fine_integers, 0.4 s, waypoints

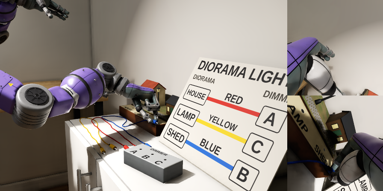R 689 -325 858, 11 -61 -79, 99 -3 17, 0, tips 13 35 124, 16 56 126, 7 44 66, -10 42 59. L 517 139 1211, 59 -54 -60, -74 -66 -13, 96, tips 15 12 123, 21 -106 124, 4 -106 125, -13 -107 122. Base. Camera 163 -1159 1159, 49 84 -22, 86 -51 0
68919,-32490,85801,18731,17134,-4612,45,1258,3452,12447,1600,5585,12589,678,4410,6647,-998,4182,5924,51707,13853,121123,23411,-11378,12427,9600,1506,1197,12309,2111,-10563,12424,397,-10617,12530,-1257,-10692,12154,0,0,0

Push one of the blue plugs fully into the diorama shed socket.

68925,-32465,85342,18700,17150,-4605,0,1402,4020,12295,1699,5031,12406,677,4410,6743,-998,4181,6024,51733,13891,121098,23410,-11371,12425,9600,1505,1196,12309,2111,-10563,12425,397,-10616,12531,-1257,-10692,12153,7,-21,0
